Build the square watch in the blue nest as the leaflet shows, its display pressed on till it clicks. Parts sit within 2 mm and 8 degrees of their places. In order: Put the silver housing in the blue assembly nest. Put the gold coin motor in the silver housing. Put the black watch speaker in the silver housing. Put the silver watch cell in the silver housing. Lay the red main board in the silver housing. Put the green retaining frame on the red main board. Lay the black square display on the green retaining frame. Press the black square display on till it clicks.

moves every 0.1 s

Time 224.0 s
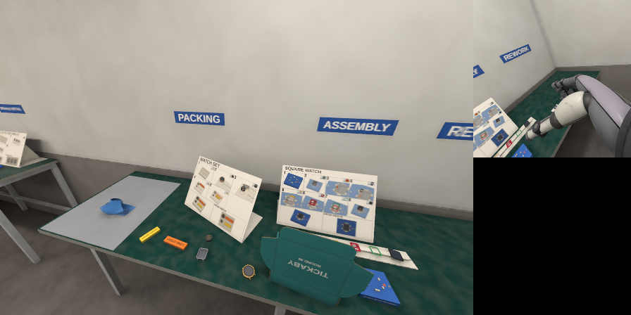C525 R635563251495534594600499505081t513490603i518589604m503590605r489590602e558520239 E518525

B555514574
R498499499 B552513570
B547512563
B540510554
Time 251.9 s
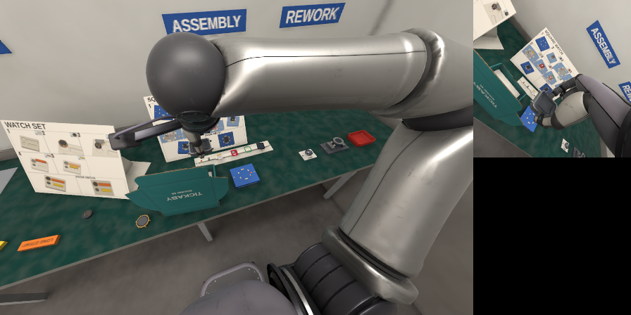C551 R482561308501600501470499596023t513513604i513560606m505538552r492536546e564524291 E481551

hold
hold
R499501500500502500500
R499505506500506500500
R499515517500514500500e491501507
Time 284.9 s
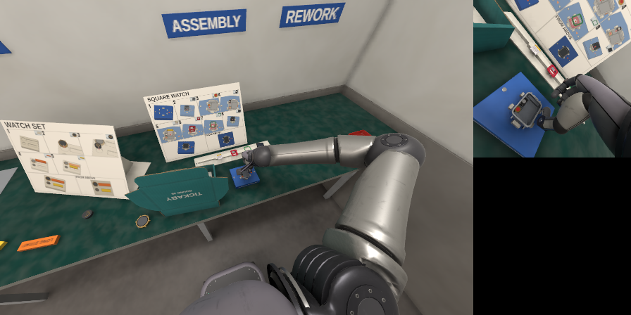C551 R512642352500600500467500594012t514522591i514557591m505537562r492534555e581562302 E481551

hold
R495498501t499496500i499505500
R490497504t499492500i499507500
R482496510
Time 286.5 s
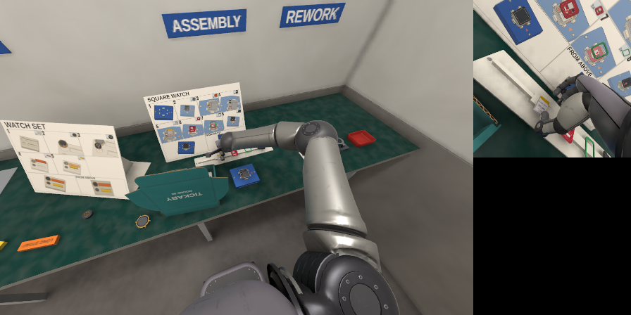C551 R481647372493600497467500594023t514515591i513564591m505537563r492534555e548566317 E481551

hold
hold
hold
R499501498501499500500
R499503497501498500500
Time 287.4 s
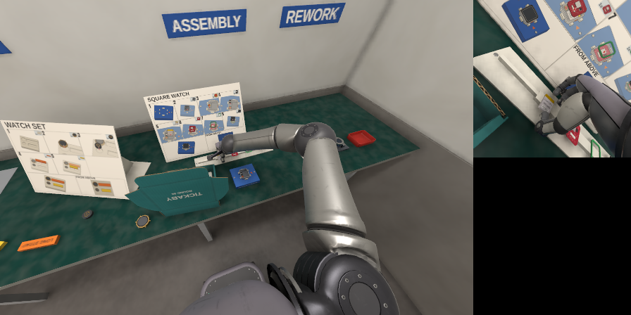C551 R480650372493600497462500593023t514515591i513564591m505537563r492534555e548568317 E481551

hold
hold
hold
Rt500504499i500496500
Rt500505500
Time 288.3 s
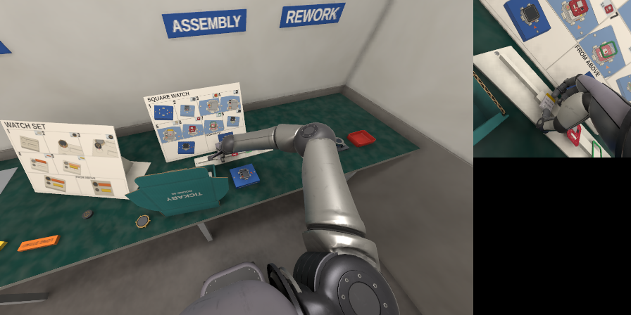C551 R480650372493600497461500592015t514519591i514558592m505537563r492534555e548568317 E481551

Rt500498500i500499500
Rt500501499i500498499m500500498r500500499
Rt500503498i500497498m500500497r500500497
R499498499t501505498i501496498
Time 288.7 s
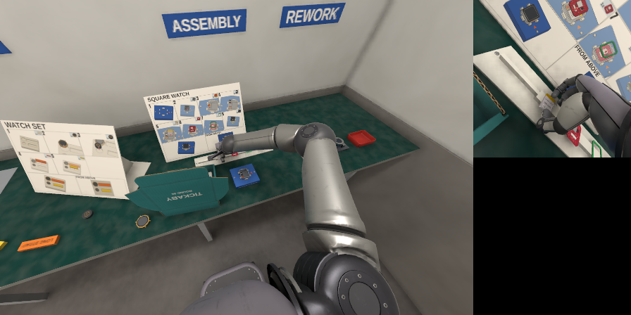C551 R480650372493600497461500592015t514519591i514557592m505537560r492534554e548568317 E481551

R499495498m500500497
R499491499t500503499m500500497r500500498
R499489499r500500498
R499489499m500500497r500500498
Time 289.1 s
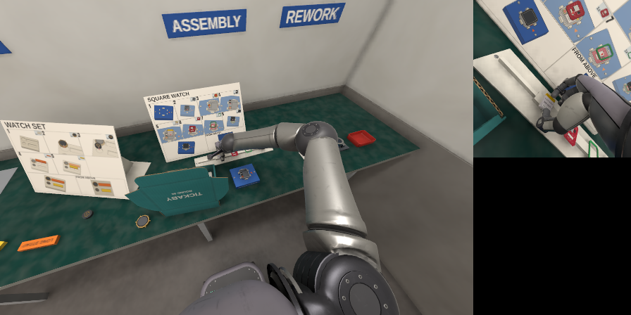C551 R480648372493600497461500592015t514520591i515558592m505537557r492534551e548567317 E481551

R500491499
Ri501494498m500500498r500501498
hold
hold
hold
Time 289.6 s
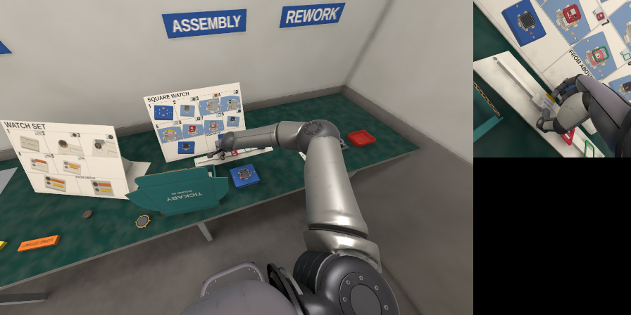C551 R481646372493600497461500592015t514520591i515557592m506537555r492535549e549566317 E481551

R499493498
R502487497
R512482494500501500500
R525482489e531491491
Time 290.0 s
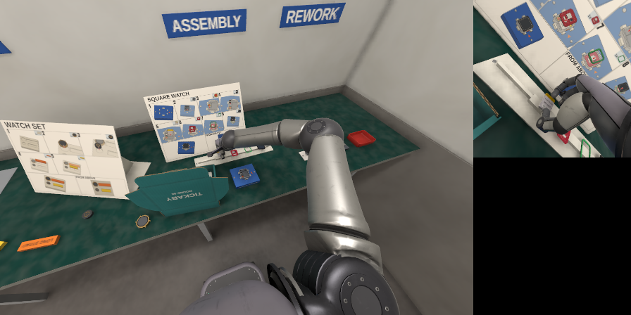C551 R482643371493600497462500592015t514520591i515557592m506537555r492535549e551564316 E481551

R541486482499502501500
R552491474499503502500
R555496464499504502500
R550498455499504502500
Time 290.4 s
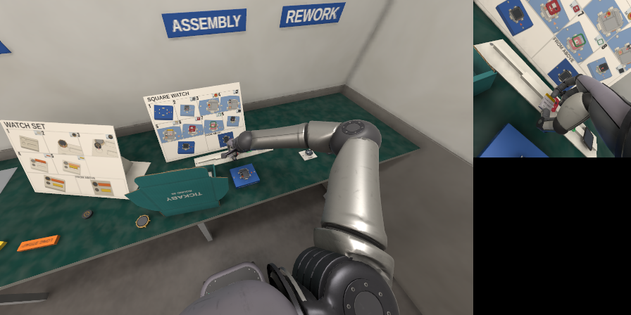C551 R497639364491600497465500594015t514520591i515557592m506537555r492535549e568561310 E481551

R540501451
R530504453499502501500
R520509463
R512512475
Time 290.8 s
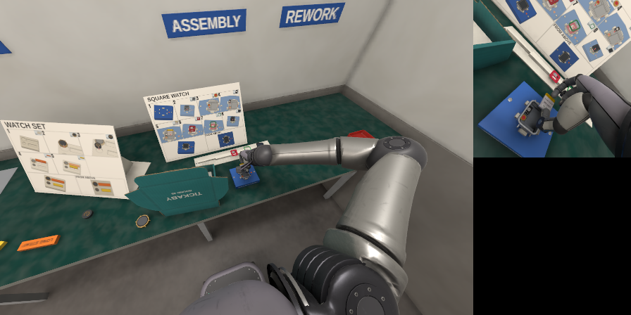C551 R509641350489599497467500595015t514520591i515557592m506537555r492535549e583564301 E481551

R506512486
R502509494
R500505498
hold
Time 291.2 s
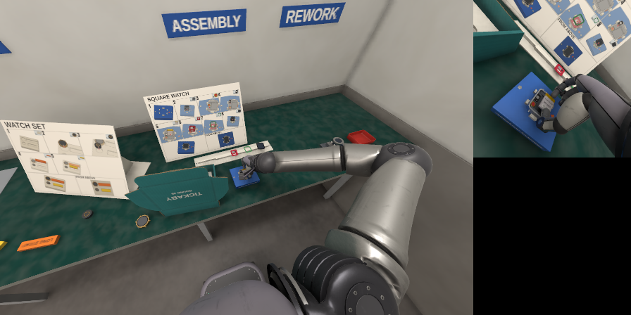C551 R511644346489599496467500595015t514520591i515557592m506537555r492535549e585566299 E481551

hold
hold
R500502499500501500500
R500503499500502501500
R500504499
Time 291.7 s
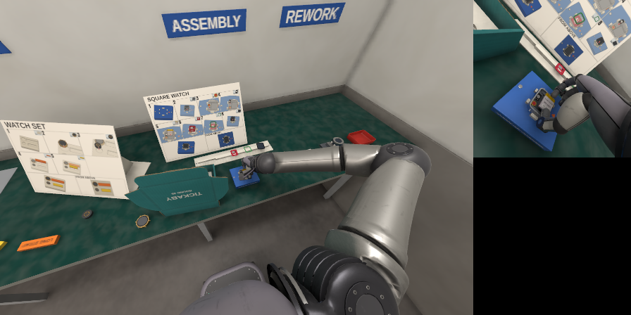C551 R511645346489599496468500595015t514520591i515557592m506537555r492535549e585566300 E481551

R500504500
hold
hold
hold
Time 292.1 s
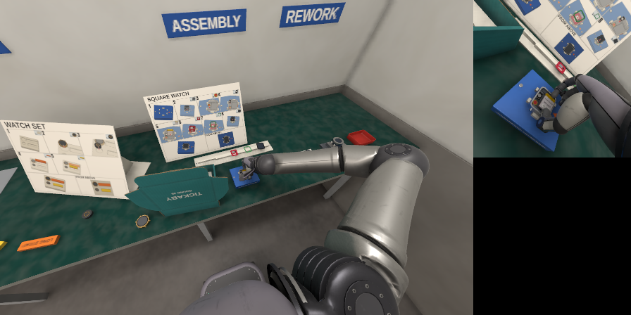C551 R511646346488599496469500595015t514520591i515557592m506537555r492535549e585567300 E481551

hold
Rt500502499i500497499
Rt499500500i500499500
Rt500498500i500502500
Rt500497500i500503500
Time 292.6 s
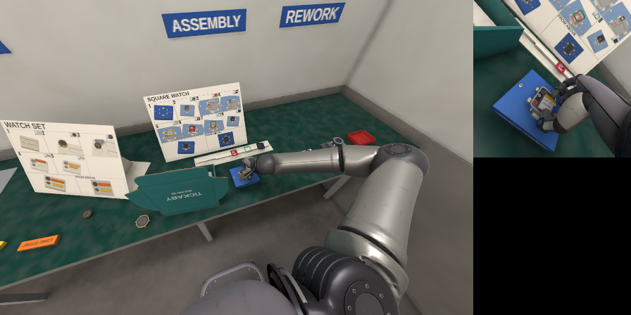C551 R511646346488599496469500595016t514519591i515558592m506537555r492535549e585567300 E481551

Rt500495500i500505500
Ri499506500m500500504r500499503
Rm500500505r500499505
Rm500500505
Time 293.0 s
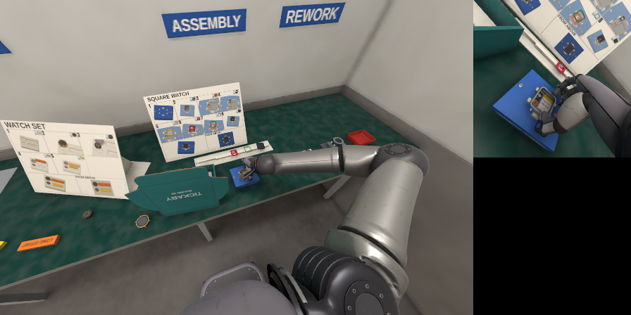C551 R511646346488599496469500595023t514514591i514564592m506537559r492534552e585567300 E481551

Rm500500504r500500504
hold
R499498499
R499496499
R499494501500500499500
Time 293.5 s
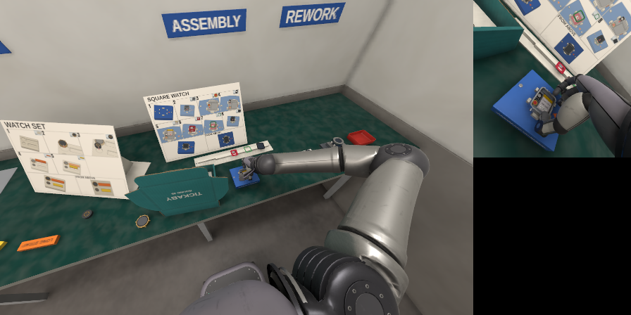C551 R511646346488599496469500595024t514514591i514565592m506536562r492534555e585567300 E481551

R500491504501499497500
R500489508502499495500
R500490510502499493500
R500492511502499493500
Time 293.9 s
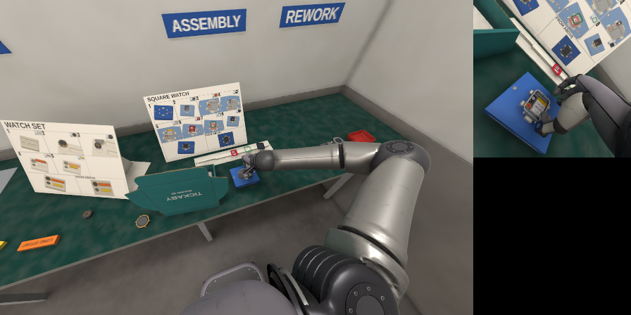C551 R511643349493600498468500595024t514514591i514565592m506536562r492534555e584565300 E481551

R500495510502499493500
R500497508502499495500
R500498505
R500498503501500498500
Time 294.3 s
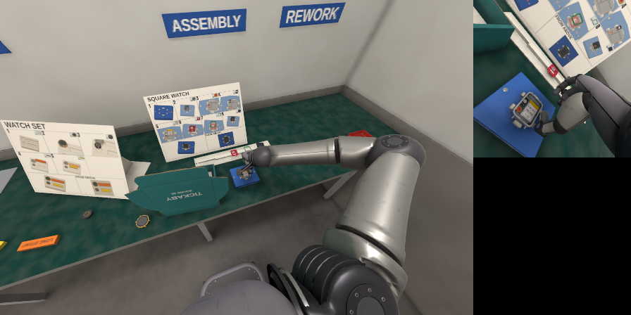C551 R512642352499600500467500595024t514514591i514565592m506536562r492534555e581563302 E481551

hold
hold
hold
R499497505t500505500i500495500
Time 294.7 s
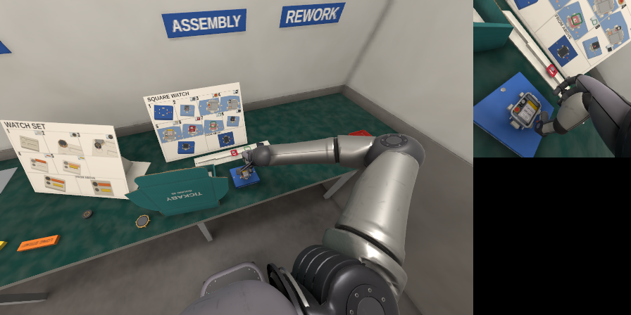C551 R512641352500600500467500595024t514514591i514565592m506536562r492534555e581563302 E481551

R499496511
R499496523500499501500i500495500
R498497535499500502500i500496500
R490499548499500503500i500498500e474499518
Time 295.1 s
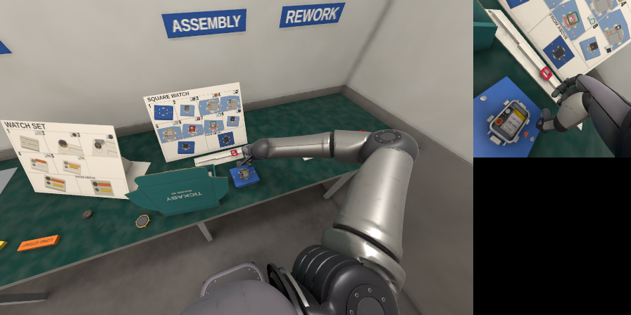C551 R512641361499600499467500594016t514519591i514558592m506536562r492534555e578562304 E481551

R480500554499500505500t500502500e464501523
R470503550499500505500t500500499i501497499e457505525
R465507540499500505500t500505498i501493498m500500498r500500498e457510523
R471513526t500501499i500498499m500500501r500500501e465511517
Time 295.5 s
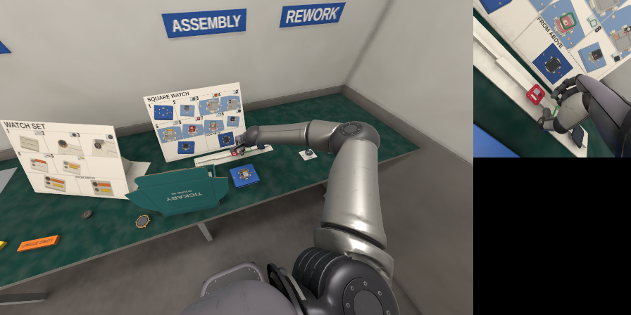C551 R502642376494600497467501594011t514522590i515554591m506537561r492534554e565563312 E481551

R481517514i499502500r500500501e475513512
R491515506t500499501i499504501
R497510501
R499505500
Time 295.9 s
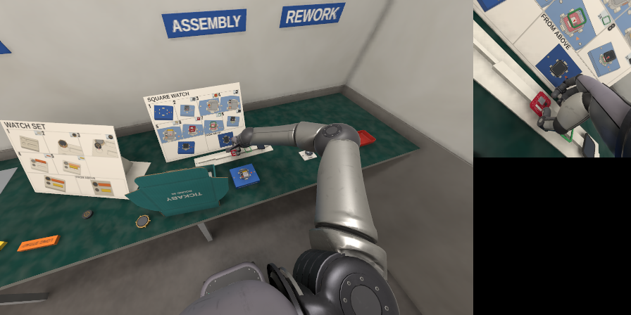C551 R499647379493600497467500594013t514522591i514557591m506536563r492534556e559566314 E481551

hold
R499500499
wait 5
R500498498
hold
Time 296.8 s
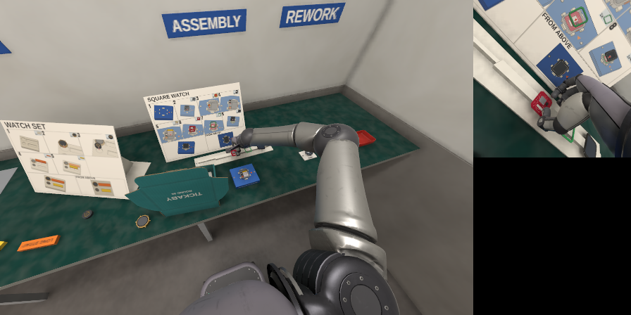C551 R499648379493600497467500594013t514522591i514557591m506536563r492534556e559566315 E481551

hold
R499499499
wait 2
R498501499500501500500
R497503498500502500500
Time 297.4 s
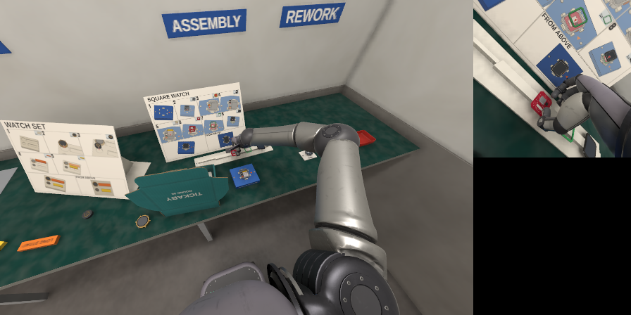C551 R499648379493600497467500595013t514522591i514557591m506536563r492534556e559566315 E481551

R496506498500503500500
R496507498501503500500
R497506499501503500500
R499504499
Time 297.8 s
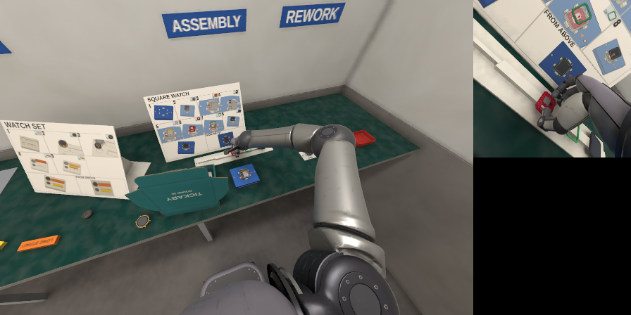C551 R498650379492600498470500596013t514522591i514557591m506536563r492534556e558568315 E481551

hold
R500500499500501500500
hold
R499500499t500499500
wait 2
Rt501505500i501495500
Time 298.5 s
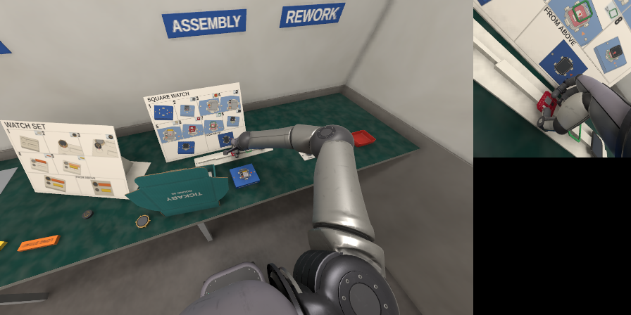C551 R498650379492600498472500596013t514521590i514557591m506536563r492534556e557568315 E481551

hold
hold
Rt500498500i500499500
Rt500500499i500497499m500500499r500500499
Rt500502498i500496498m500500497r500500497
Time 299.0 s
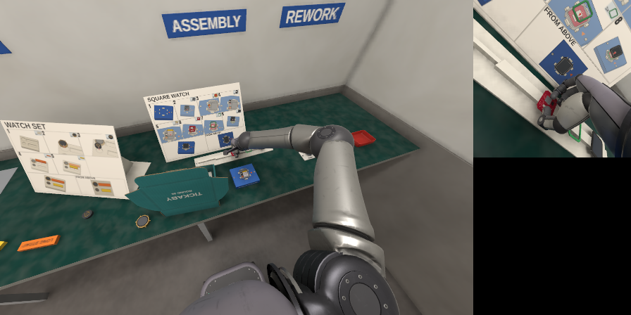C551 R498650379492600498472500596009t514523590i515553591m506536562r492534555e557568315 E481551

R500499499
R500497499t500504499m500500497
R500493499i501496499m500500497r500500498
R499489499r500500498
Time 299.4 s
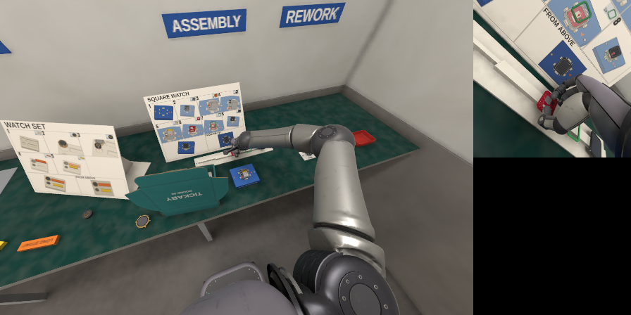C551 R498649379492600498472500596009t514523591i515554592m506537558r492534552e557568315 E481551

R499489499m500500497r500500498
R499490499
R499493499t500504498m500500497r500500498
hold
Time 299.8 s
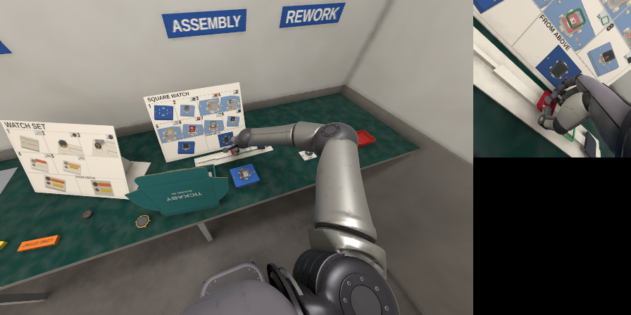C551 R498647379492600498472500596009t514524591i515554592m506537555r492534550e558566315 E481551

hold
hold
R500494498i500495498m500501500r500501499
R500488496
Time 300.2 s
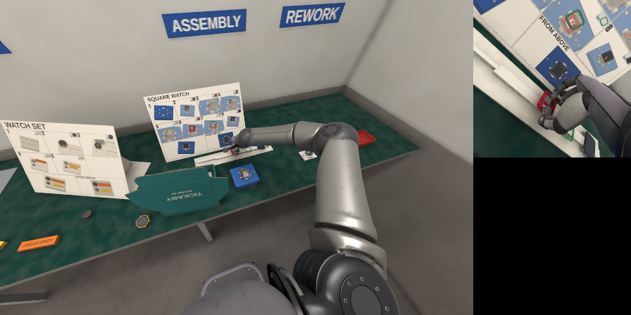C551 R498646378492600498472500596009t514524590i515554592m506537554r492534549e558566315 E481551

R499483487
R498481476
R498485460
R502490447500499500500e530494486
